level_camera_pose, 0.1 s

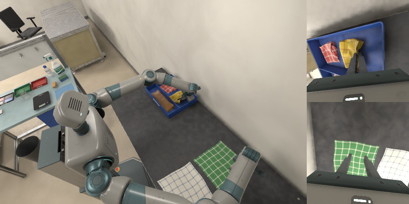R 343 1030 268, 0 100 0, -86 0 -51, 49. L 115 1115 933, -23 88 41, 45 47 -76, 7. Base. Camera 1150, -10 77 63, 99 13 0
R586758317500600500414500449049 L529779483477588541545547424007 B500500500

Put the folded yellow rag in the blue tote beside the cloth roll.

L529778483477588540545547424015
